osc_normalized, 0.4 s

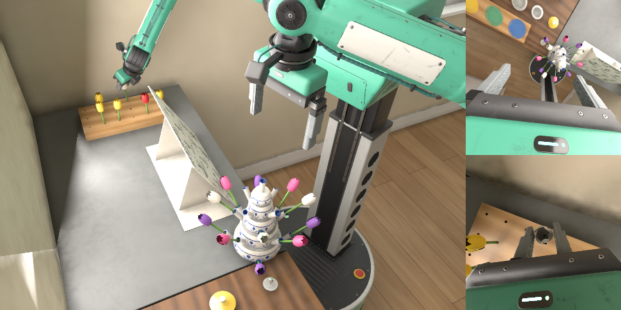R 342 -784 920, 9 -57 -82, -98 -18 2, 33. L 542 177 1419, 1 -1 -100, 0 -100 1, 110. Base. Camera 979 517 1862, -50 -52 -69, -73 68 2

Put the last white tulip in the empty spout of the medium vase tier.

[0.001, -0.025, -0.042, 0.001, 0.005, 0.000, 0.49, 0.000, 0.000, 0.000, 0.000, 0.000, 0.000, -1.00, 0.000, 0.000, 0.000]
